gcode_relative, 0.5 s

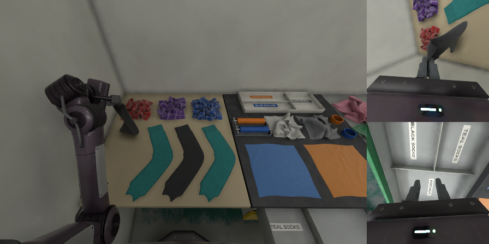R 85 -505 862, 3 -17 -98, 98 18 0, 36. L 572 272 1081, 68 -4 -74, -72 20 -67, 4. Base. Head 0 49. Camera 130 -1 1466, 66 0 -75, 0 -100 0

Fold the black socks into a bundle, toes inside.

T2 G91 G1 X48.7 Y-13.9 Z69.3 A-2.7 B-10.1 C0.1 S3.8
